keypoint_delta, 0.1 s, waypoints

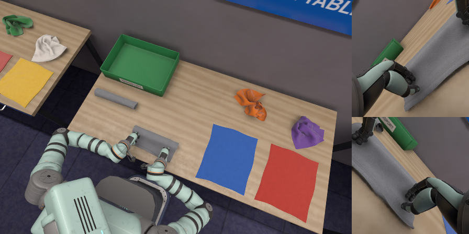R -61 1102 180, 6 99 13, 38 -14 91, 13, tips 13 26 104, 18 52 105, 3 52 105. L -228 1102 261, 6 99 13, -38 14 -91, 13, tips 13 -27 104, 18 -52 105, 3 -52 105. Base. Camera 1122, 0 94 34, 100 0 0

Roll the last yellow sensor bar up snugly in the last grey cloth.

R500504501497501493500501501t500500500i500500500m500500500 L501503499501500502497502494t500500500i500500500m500499500 B500499500
